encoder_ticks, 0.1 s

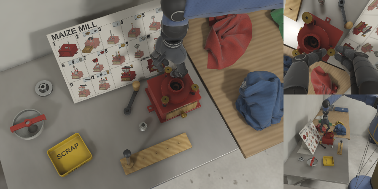R joints 99 49 -111 112 -75 0 136, 691 -288 144, 0 1 -100, 96 29 0, 25, tips 0 -24 177, 15 23 178, -15 23 178. Torso joints 767. Base. Camera 249 66 1213, 35 -19 -92, -50 -86 -1
3170,2600,788,3325,1200,2048,3594,25,0,-24,177,15,23,178,-15,23,178,767,0,0,2048

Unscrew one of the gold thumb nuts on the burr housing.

3154,2603,803,3324,1195,2039,3848,19,0,-18,177,15,18,178,-15,18,178,771,0,0,2048
